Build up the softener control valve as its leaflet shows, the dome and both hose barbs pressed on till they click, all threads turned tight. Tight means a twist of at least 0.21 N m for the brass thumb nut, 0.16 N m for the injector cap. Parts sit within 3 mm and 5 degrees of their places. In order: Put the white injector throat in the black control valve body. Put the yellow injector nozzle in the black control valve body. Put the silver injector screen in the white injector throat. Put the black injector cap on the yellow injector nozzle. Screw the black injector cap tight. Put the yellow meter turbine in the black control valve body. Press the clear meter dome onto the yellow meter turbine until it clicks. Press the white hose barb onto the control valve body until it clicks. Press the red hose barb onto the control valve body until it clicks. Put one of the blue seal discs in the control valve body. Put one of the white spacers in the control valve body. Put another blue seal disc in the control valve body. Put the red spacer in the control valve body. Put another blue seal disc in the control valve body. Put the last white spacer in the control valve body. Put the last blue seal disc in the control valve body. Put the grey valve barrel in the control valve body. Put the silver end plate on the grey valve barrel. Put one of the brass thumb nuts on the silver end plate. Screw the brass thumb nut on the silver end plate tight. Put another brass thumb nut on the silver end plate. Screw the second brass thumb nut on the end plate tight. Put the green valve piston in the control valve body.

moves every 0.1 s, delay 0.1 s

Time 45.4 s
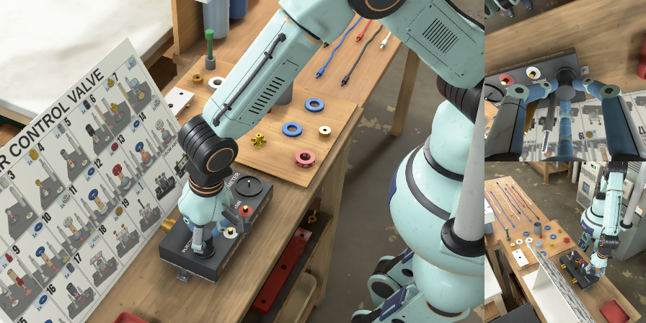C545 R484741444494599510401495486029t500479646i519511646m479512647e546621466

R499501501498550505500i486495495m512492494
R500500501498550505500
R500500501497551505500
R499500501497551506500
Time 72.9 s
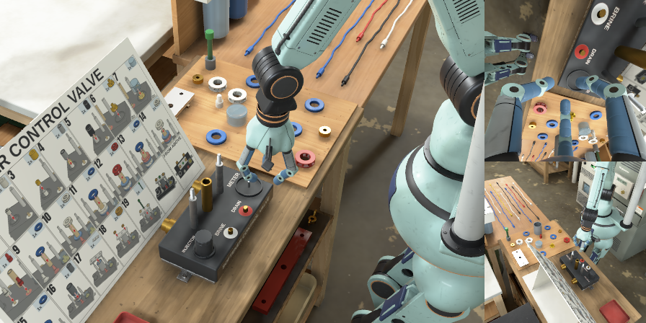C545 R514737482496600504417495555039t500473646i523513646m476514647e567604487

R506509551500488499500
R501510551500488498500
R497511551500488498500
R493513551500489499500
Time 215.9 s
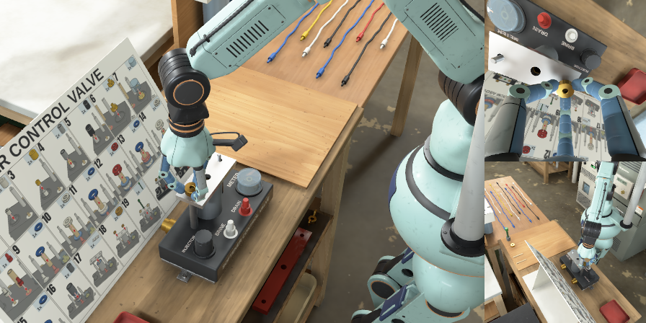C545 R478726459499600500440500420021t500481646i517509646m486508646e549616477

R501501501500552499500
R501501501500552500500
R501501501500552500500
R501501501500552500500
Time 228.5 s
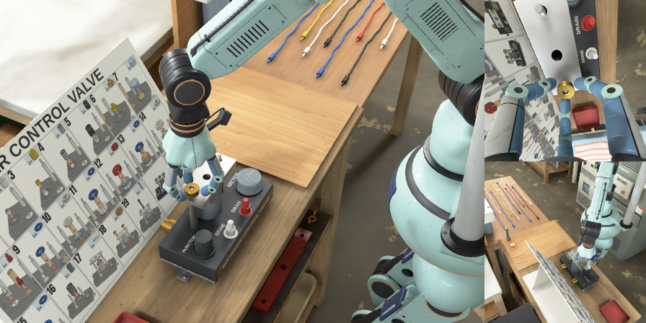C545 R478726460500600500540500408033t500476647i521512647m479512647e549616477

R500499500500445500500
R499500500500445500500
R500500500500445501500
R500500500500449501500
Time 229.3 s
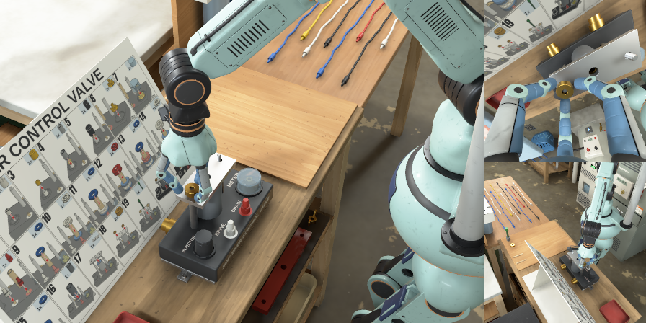C545 R478726460500600500600500505033t500476647i521512647m479512647e549616477

Rt500506499i496498500m504497500
hold
Rt500506500i496498500m504497500
Rt500501500i496497500m502499500
Rt500499500i496497500m500500499
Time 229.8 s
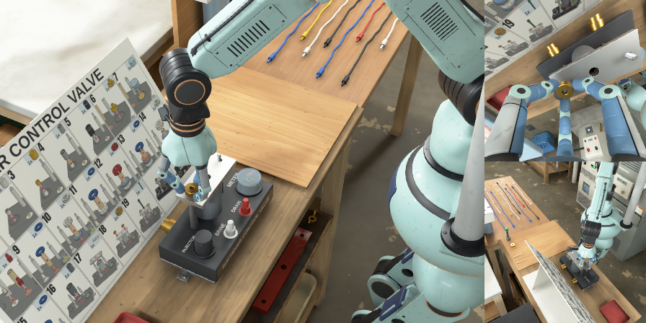C545 R478726460500600500600500505025t500480647i517510647m481511647e549616477

Rt500504499i497498499m504498499
Rt500509497i492496496m510494496
Rt500512495i489494494m514492494
R500500500500503500500i489494494
R500500500500521500500m512492494
R500500500500541500500
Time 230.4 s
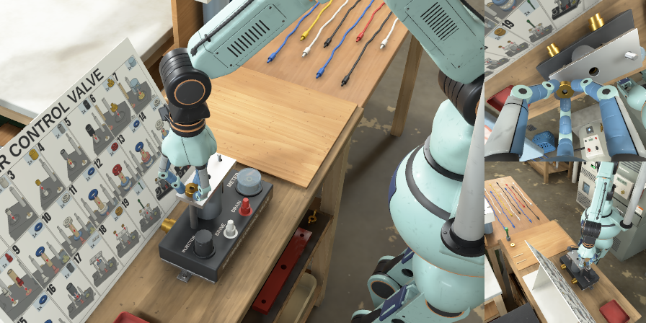C545 R478726459500600500600500503022t500482647i516509647m483511647e549616477

R500500500500551499500i489493493m512491493
R500500500500552499500t500512495i487492493m513490493
R500500500500552500500t500513494i485491492m515489492
R500500500500552500500i485491491m515488491
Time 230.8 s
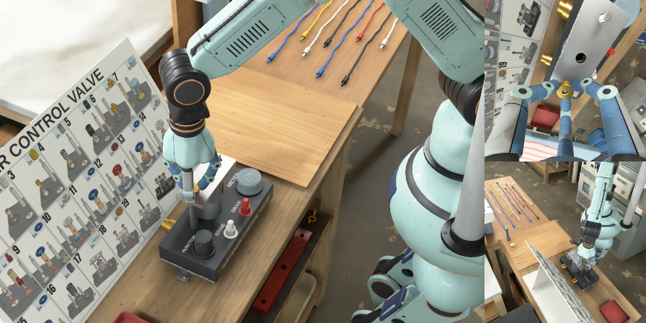C545 R478726459500600500573500431022t500482647i516509646m483511647e549616477

R500500500500552500500t500514494
R500500500500552499500
R500500500500552499500
R500500501500552500500
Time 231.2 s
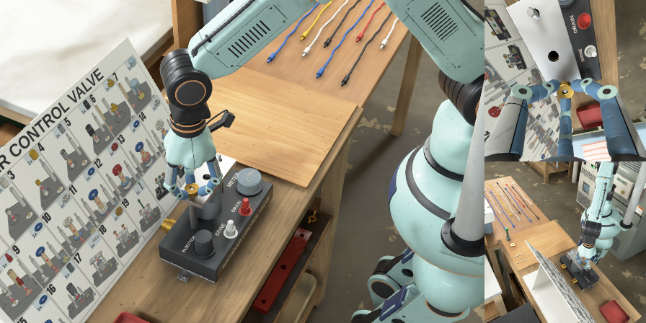C545 R478726459500600500513500401021t500482647i516509646m484510646e549616477

R500500501500552500500
R500500500500552500500
R499500500500553500500
R500500501500552500500m514487491
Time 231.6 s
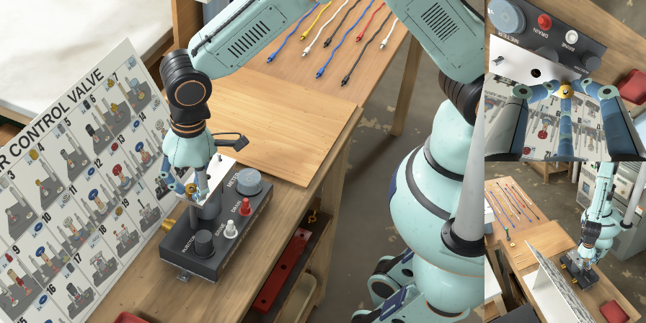C545 R478726459500600500432500427021t500482647i516509646m484511646e549616477

R500500501500552500500
R500500501499553500500
R500500501499552500500
R500500501500552500500
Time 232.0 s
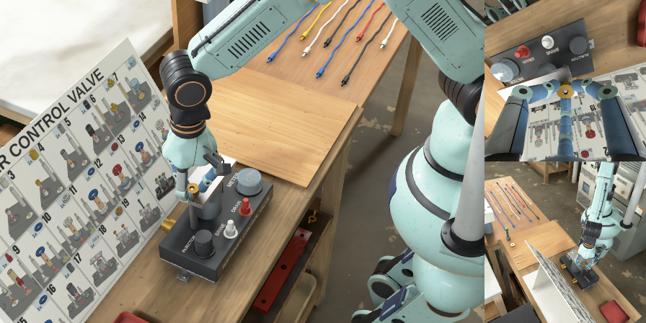C545 R478726459500600500400500497021t500482647i516509646m484510646e549616477

R500500501500552499500
R500500501500552500500
R500500501500553500500i484491491m513486491
R500500501500552500500
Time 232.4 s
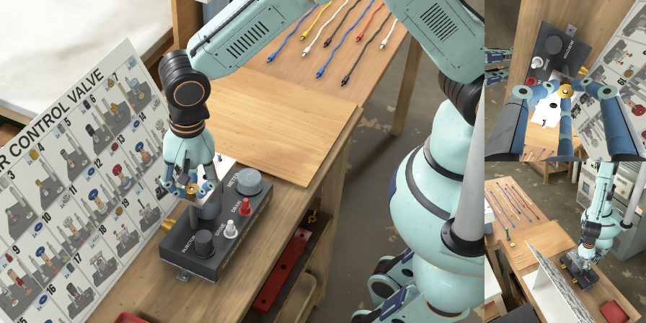C545 R478726459500600500420500560021t500482647i516509646m484510646e549616477

R500500501500552500500
R501500501500552500500
R501500501500552500500
R501500501500552500500
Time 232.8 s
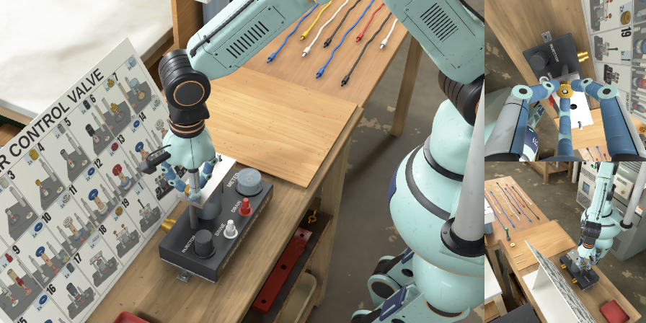C545 R478726459500600500496500600021t500482647i516509646m483509646e549616477

R501500501500552500500
R501500500500552500500
R501500500500553500500t500515493i486491492m514488492
R500500500500548499500
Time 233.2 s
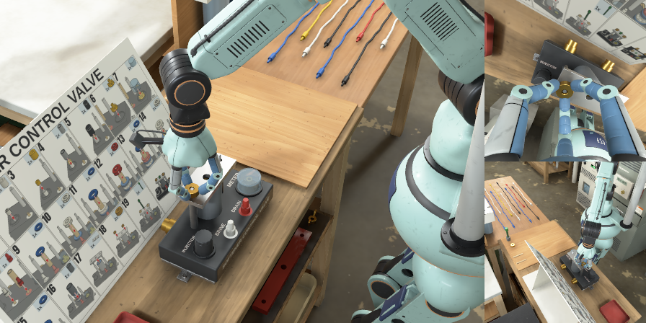C545 R478726460499600500567501574021t500482647i515509646m483509646e549616477

R500500500500531499500
hold
Rt500513494i489492494m512489493
Rt500511495i491493496m509490495
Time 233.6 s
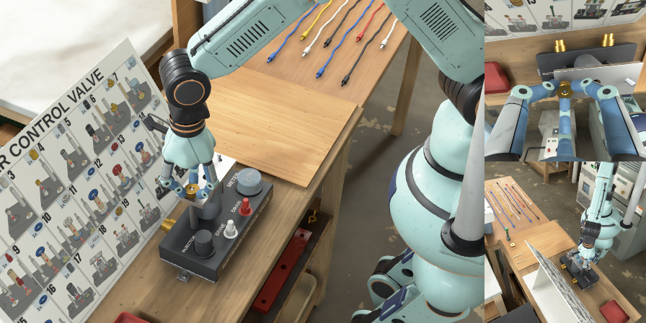C545 R478726460500600499590500544022t500482647i515509646m483509646e549616478

Rt500508496i493495496m507493496
R500500500501497500500t500503499i497498499m503497499
R500500500501494500500t500499500i501500500m499501500
R500500500500492500500t500497500i503501500m498502500
R500500500500488500500t500495500i504502500m496503500
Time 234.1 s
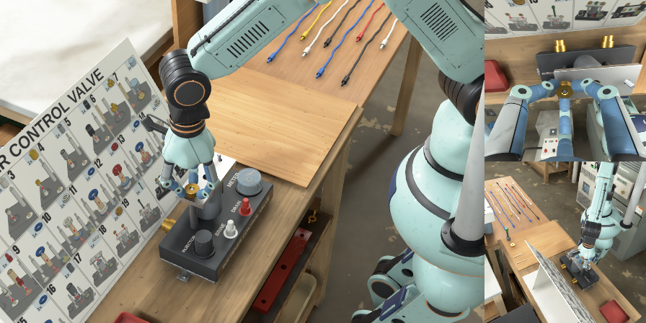C545 R478726460500600500587500549025t500480647i516510647m481510647e549616477

R500500500500472500500
R500500500500455500500t500497500m498501500
R500500500500447500500
R500500500500446500500i501500500m501500500
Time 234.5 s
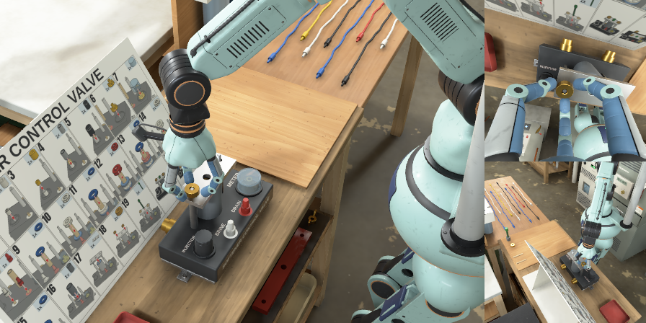C545 R478726460500600500561500579032t500476647i520512646m478512647e549616477

R500500500500446500500
R500500500500445500500i501500500
R500500500500445500500
R500500500499446500500
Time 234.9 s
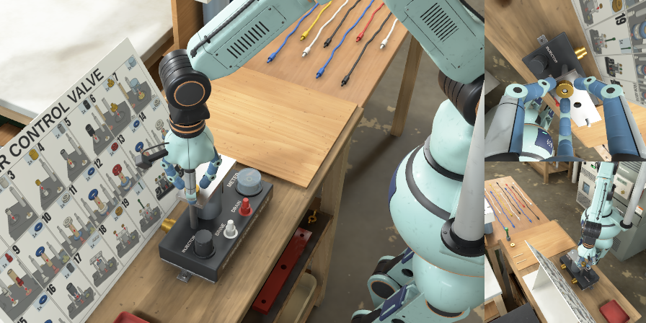C545 R478726460500600500484500599033t500475647i521512647m479512647e549616477

R500500500499445500500
R500500500500446500500
R500500500500445500500
R500500500500445500500
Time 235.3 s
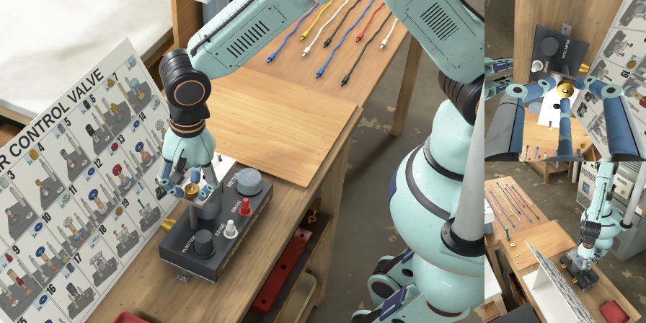C545 R478726460500600500417500555033t500475647i521512647m479512647e549616477

R500500500500446500500
R500500500500446500500
R500500500500445500500
R500500500500445500500
